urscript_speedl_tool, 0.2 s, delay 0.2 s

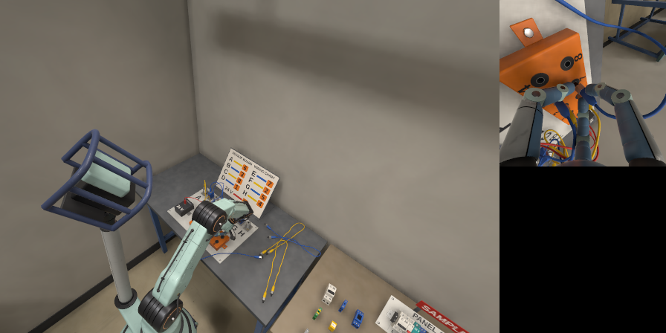R -124 1125 754, -66 74 -9, -75 -66 2, 18, tips 0 -23 147, 13 6 146, -12 8 147. Base. Camera 1191, 5 64 77, 100 -7 0

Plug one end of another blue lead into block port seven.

speedl(in_tool([0.000, -0.001, 0.008, 0.00, 0.00, 0.00]), a=5)
rq_move(250)
set_thumb([0.000, 0.000, 0.000])
set_index([0.000, 0.000, 0.000])
set_middle([0.000, 0.000, 0.000])
set_base([0.000, 0.000, 0.00])
